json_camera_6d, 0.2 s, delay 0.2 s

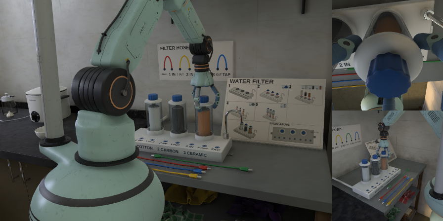R 157 -19 1181, 8 96 28, 48 21 -85, 72, tips 0 -44 146, 40 21 146, -36 24 146. Base. Camera 495, -6 -96 -27
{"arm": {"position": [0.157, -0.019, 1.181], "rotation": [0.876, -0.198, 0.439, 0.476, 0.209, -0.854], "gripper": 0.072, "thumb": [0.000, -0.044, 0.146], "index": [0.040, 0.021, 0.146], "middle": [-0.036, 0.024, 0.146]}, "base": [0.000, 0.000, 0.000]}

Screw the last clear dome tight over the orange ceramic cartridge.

{"arm": {"position": [0.157, -0.020, 1.181], "rotation": [0.984, -0.120, 0.131, 0.159, 0.260, -0.952], "gripper": 0.058, "thumb": [0.000, -0.014, 0.136], "index": [0.002, 0.000, 0.130], "middle": [-0.005, -0.001, 0.132]}, "base": [0.000, 0.000, 0.000]}
